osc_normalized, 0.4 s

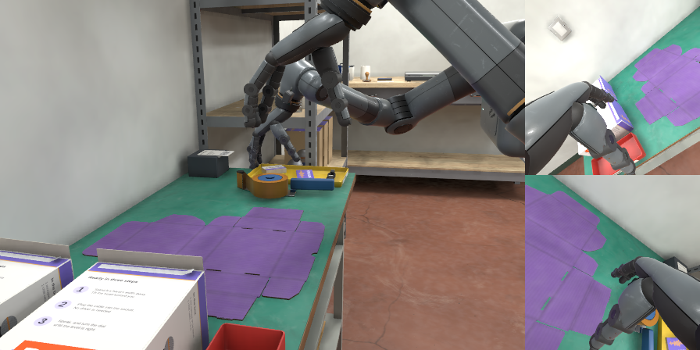R 609 -58 915, -21 2 -98, 97 -12 -21, 96, tips 17 -13 122, 29 106 123, 6 107 125, -18 107 121. L 430 445 1104, 0 0 -100, -100 0 0, 96, tips 17 13 122, 29 -106 123, 6 -107 125, -18 -107 121. Base. Camera 290 1070 1199, 29 -92 -27, -96 -29 -3

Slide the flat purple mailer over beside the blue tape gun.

[0.000, 0.000, 0.000, 0.000, 0.000, 0.000, -0.51, 0.000, 0.000, 0.000, 0.000, -0.006, 0.000, 0.000, -0.393, -0.245, 0.034, -0.414, -0.234, 0.000, 0.000, 0.000, 0.000, 0.000, 0.000, -1.00, 0.000, 0.000, 0.000, 0.000, 0.000, 0.000, 0.000, 0.000, 0.000, 0.000, 0.000, 0.000, 0.000, 0.000, 0.000]
